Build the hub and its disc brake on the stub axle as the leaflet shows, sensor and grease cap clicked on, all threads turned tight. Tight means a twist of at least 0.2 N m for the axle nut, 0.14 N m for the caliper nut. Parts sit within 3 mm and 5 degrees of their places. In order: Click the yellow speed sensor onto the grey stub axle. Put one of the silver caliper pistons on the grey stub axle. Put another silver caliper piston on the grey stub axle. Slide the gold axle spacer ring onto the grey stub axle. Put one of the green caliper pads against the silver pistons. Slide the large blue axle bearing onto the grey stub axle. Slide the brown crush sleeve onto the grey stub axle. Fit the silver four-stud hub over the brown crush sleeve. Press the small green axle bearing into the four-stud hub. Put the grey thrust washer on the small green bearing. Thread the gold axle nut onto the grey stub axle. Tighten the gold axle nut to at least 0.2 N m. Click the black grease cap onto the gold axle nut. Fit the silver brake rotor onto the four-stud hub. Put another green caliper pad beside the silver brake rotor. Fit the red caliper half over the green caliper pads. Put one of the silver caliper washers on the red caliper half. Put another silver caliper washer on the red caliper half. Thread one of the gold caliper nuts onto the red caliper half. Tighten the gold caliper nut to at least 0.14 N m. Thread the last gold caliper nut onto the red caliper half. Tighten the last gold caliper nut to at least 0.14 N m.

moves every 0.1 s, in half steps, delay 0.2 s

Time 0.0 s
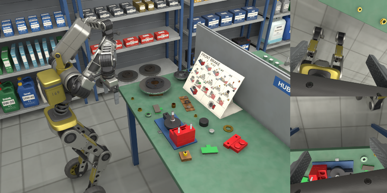C536 R447706539500600500446500584110e439664610 L435706654500600500554500416110e384666702

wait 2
R496502498501502503500
R488504496499506506500
R482506496498512513500
R474508494498516517500
R469510491498520521500
R460510491497526528500
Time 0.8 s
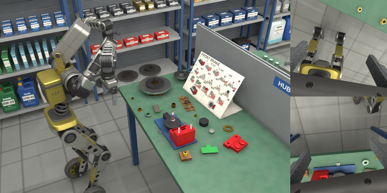C536 R444707538493600500451497587110e441665609 L435706654500600500554500416110e384666702

R453506492495530533500e532526489
R445502493491534536500e533528487
R440496495489540539500e539536484
R435490497488544543500e544544479
R432482502485548548500e546548476
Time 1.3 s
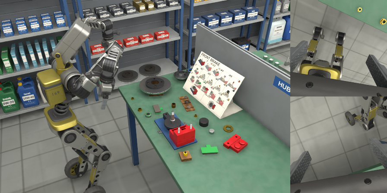C536 R432708536466594500479492597110e449671607 L435706654500600500554500416110e384666702

R432470511482552554500e546554474
R433460518479556556500e544558470
R437450527474558561500e544568466
R446438538470562565500e542574460
R460428549464564569500e537578456
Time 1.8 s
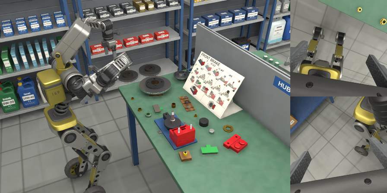C536 R414701539428569513528511595110e461684600 L435706654500600500554500416110e384666702

R474422561460566572500e531578451
R493420572458568575500e526580444
R515420581454570580500e519582438
R539424588451570585500e511582432
R564436596450572587500e503584426
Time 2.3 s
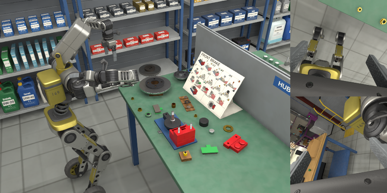C536 R407681555415524547549569553110e471705588 L435706654500600500554500416110e384666702

R589452600449574589500e494580421
R613470601448576591500e485572417
R635492602446582587500e478558413
R646524606446582569500e469542409
R626546601449566531500e470520421
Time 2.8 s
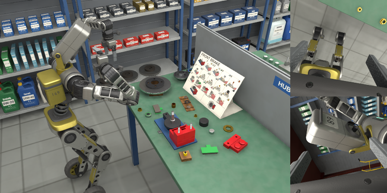C536 R426668578450502587496600496110e471726567 L435706654500600500554500416110e384667702

R585554589454536489500e479498443
R546552579461508461500e491486469
R525550571467488450500e495478479
R513552564469476445500e496478485
R508558560469468445500e497478487
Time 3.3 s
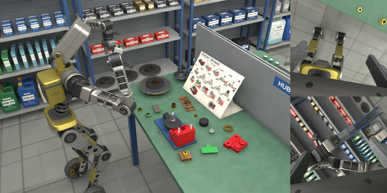C536 R453679604494536593471588464110e465730550 L435706654500600500554500416110e384666702

R506562555469462446500e497474487
R508566546469460449500e497478487
R508570538472458453500e496480489
R509570531473454455500e495480487
R511568523474452458500e495478487
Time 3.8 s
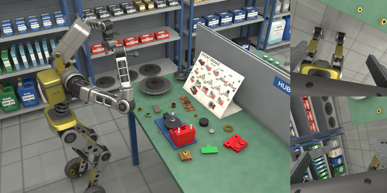C536 R457695619495565576526574438110e464724546 L435706654500600500554500416110e384666702

R511566514477452462500e495478491
R510560507476450463500e498480490
R513554502478448464500e497474492
R515548496479448465500e495474491 Le499496502
R515544492480448468500e494476490
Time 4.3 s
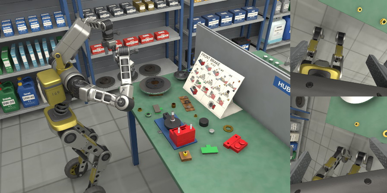C536 R460715625494585553579536450110e463719544 L435706654500600500554500416110e384666702

R514540489481450471500e495478493
R516538486481450475500e494474495
R518536482480452477500e494480490
R517534479481454479500e493478492
R515532478482454482500e493480492
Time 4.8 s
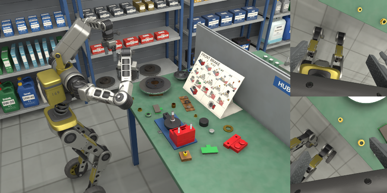C536 R464726623497593536599508486110e462712541 L435706654500600500554500416110e384666702

R515530478484456488500e493482492
R514530476485458490500e493488492
R514528476485462490500e493488492
R512526475486464493500e493488492
R512522477487466494500e493488492
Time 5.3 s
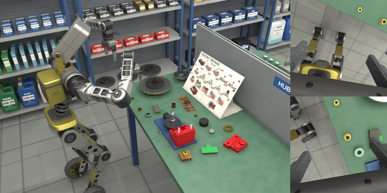C536 R469735616500598519595494531110e460707539 L435706654500600500554500416110e384666702

R512520477489468495500e493492492
R509520478488470496500e494490495
R508518479489474499500e495494493
R507514481492478498500e496496496
R504514482492480498500e496494496
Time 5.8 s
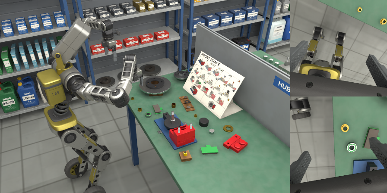C536 R472741610501600507581495559110e458705537 L435706654500600500554500416110e384666702

R504512484494482499500e496496496
R504510487495486502500e496494496
R505508489496488500500
R504506493496490500500
R500504496
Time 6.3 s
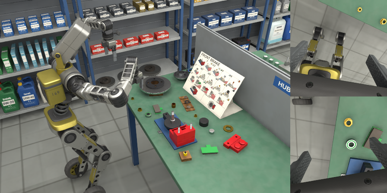C536 R473745605500600501570499572110e457703536 L435706654500600500554500416110e384666702

R499502497500498500500
hold
hold
L486508524501500498460
L469518554504498497460
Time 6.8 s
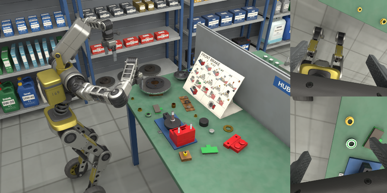C536 R473745604500600500567500574110e456703535 L435706654500600500554500416110e384666702

L451526581504496496460
L442532594505498494475e429514585
L438534603505498494500e415520585
L437534605505496494500
L437534605507496495500
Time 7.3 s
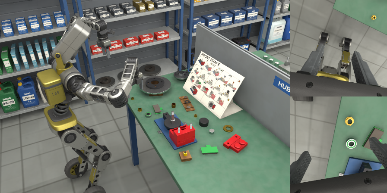C536 R473745604500600500567500574110e456704535 L424712672504600504555501417052e373668717

L437536605507496495500
L437536605507496495500e400548558
L437534605507498495500e396554547
R500500500 L438534603508498493500e395564537
L438534603506496492500e395572526
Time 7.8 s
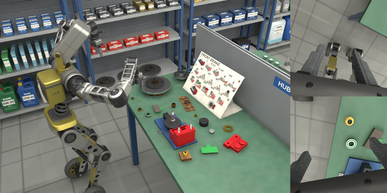C536 R473745605500600500567500574110e456703535 L407722701510599509558502419052e347680736

L437534605505496494500e396576516
L437534605505496494500e400578504
L437536605507496495500
L437534605507496495500
L437534605508496493500
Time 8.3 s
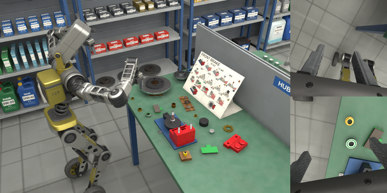C536 R473745605500600500567500574110e456703535 L390731729517597515561501421052e318699742

L437534605506496492500
L439534606505496494500
L438534608507498495500
L438532608508498493500e461548467
L436532607506496492500
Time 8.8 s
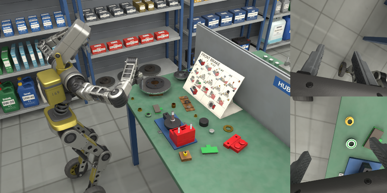C536 R473745604500600500567500574110e456703535 L373741757523595520563502422052e297718735

L439534606506496492500
L439536606508496493500
L438532608508496493500
L436532607506496492500e498506499
L438532608506496492500e507502508
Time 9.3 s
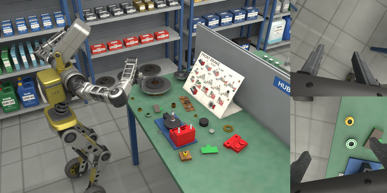C536 R473745604500600500567500574110e456703535 L355751785529592526565501424052e289728728

L440532608506496492500e513494513
L440530607506496492500
L441530600506496492500
L453522582507498495500
L469514558506498496500
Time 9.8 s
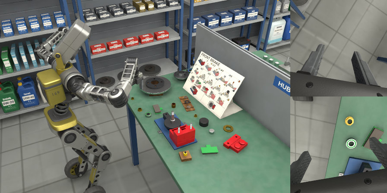C536 R473745604500600500567500574110e456704535 L338760812535589531567500426052e291727730

L486504533504498497500
hold
hold
hold
hold
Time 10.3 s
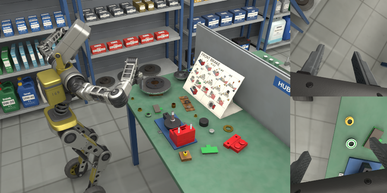C536 R473745604500600500567500574110e456704535 L332763823537587534568500427052e296722734

B500500495
B500500486
B500500475
L504500500 B500500465
R501500498 B500500455
B500500447
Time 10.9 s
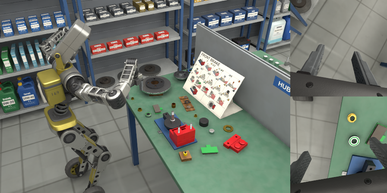C536 R473745600500600500570500572110e453704532 L340763824538587533565500424052e300722737

B500500440
L502500501 B500500433
R498500499 B500500428
B500500424
L499500497 B500500421
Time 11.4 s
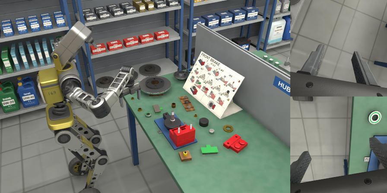C536 R467745579500600500581500558110e433704514 L378763823543587525551500414052e326722746

B500500420
L500500500 B500500420
B500500421
B500500424
B500500429
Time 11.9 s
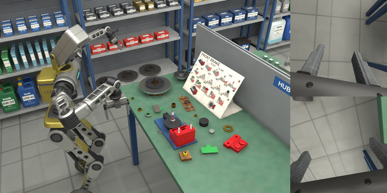C536 R449745546500600500596500529110e398704496 L442763806549587510521500402052e364722749

B500500434
B500500441
B500500448
L497500501 B500500457
R502500501 B500500466
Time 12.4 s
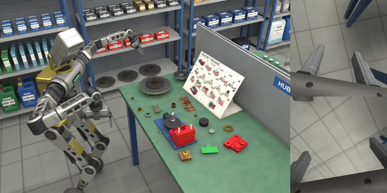C536 R428745526500600500600500505110e365704489 L484763780550587498496500400052e398721743

L498500504 B500500476
B500500486
R502500501 L498500504 B502500495
L497500501 B509500497
B521500495
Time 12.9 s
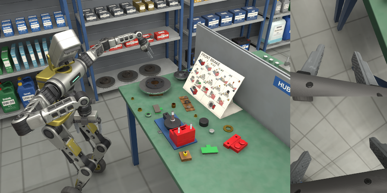C536 R415745518500600500600500491110e350704489 L505763762549587492483500401052e412722737

B534500491
B545499487
B553499485
B559499483
B563499482
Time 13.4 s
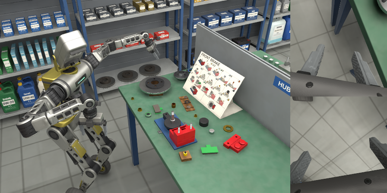C536 R425745511500600500599500489110e359704485 L520763753549587490480500402052e427722731

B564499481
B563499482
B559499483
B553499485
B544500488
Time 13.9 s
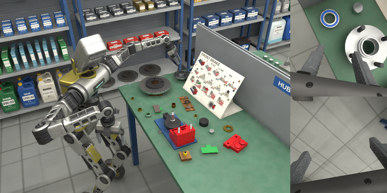C536 R449745494500600500598500482110e381704472 L561763729548587487474500404052e466722714

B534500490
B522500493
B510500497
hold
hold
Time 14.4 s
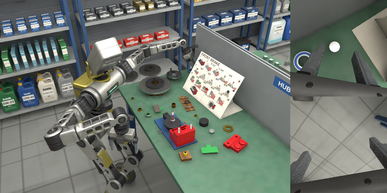C536 R464745483500600500598500478110e396704463 L585763713547587485470500405052e490722701

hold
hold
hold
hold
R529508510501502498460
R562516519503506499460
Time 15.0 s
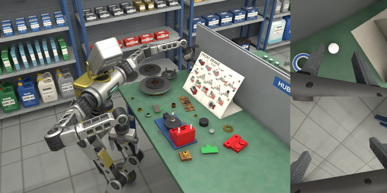C536 R464745482500600500598500478110e396704463 L586763712547587485469500405052e491722701

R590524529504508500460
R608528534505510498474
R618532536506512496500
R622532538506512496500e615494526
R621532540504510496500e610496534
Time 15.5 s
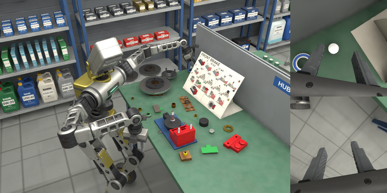C536 R482750488501600503596500472045e413700464 L586763712547587485469500405052e491722701

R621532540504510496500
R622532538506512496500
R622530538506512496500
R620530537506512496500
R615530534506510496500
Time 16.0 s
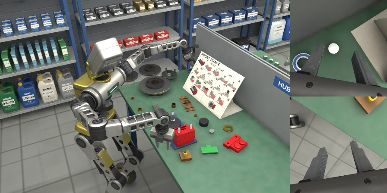C536 R515758498503600508593500462045e443701474 L586763712547587485470500405052e491722701

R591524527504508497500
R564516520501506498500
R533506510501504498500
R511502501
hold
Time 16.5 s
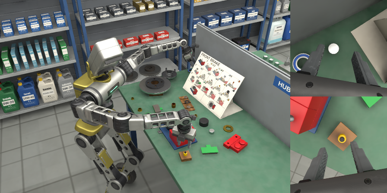C536 R539765507505599512589501455045e466709493 L586763712547587485469500405052e491722701

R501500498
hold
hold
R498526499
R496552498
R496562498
